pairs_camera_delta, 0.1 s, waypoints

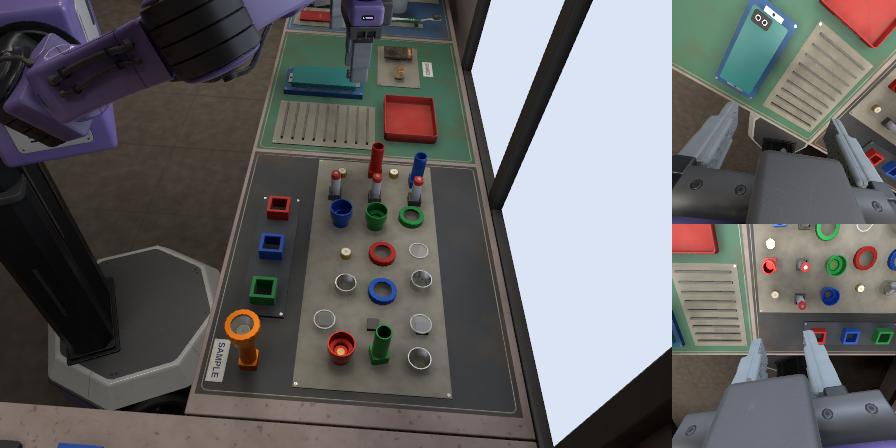R 34 -265 834, -6 66 75, 14 75 -65, 41. L -17 -446 1040, -4 66 75, 35 72 -60, 94. Base. Camera 722, 4 -66 -75

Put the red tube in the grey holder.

R: position x=+39 y=+23 z=+50 rotation rx=+0.1 ry=+1.3 rz=+0.5 | L: position x=+0 y=+0 z=+0 rotation rx=+0.0 ry=+0.0 rz=+0.0 | base forward=+1 left=+0 turn_left=+0.0
